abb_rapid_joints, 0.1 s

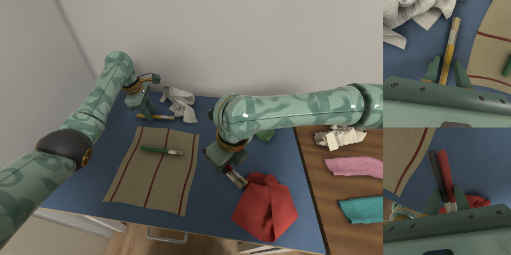R joints 90 30 -98 119 107 -100 82, 387 -90 851, 0 -1 -100, 64 -77 1, 29. L joints 63 5 -19 48 76 -119 -42, 627 159 805, -3 -28 -96, -100 10 1, 32. Torso joints 278. Base. Head 0 52. Camera 166 0 1306, 62 0 -79, 0 -100 0
T_ROB_R: MoveAbsJ [90.0,29.9,-98.4,118.9,107.0,-100.3,81.6], vmax, fine, tool0;
T_ROB_R: g_MoveTo 29.0;
T_ROB_L: MoveAbsJ [63.0,5.2,-19.0,47.6,75.5,-119.3,-42.5], vmax, fine, tool0;
T_ROB_L: g_MoveTo 32.1;
Set_torso [278.4];
Set_base [0.0,0.0,0.0];
Set_head [0.1,52.0];

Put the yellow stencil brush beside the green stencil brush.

T_ROB_R: g_MoveTo 26.4;
T_ROB_L: MoveAbsJ [62.4,5.2,-19.5,48.2,74.7,-118.5,-42.6], vmax, fine, tool0;
Set_base [0.0,-0.1,0.0];
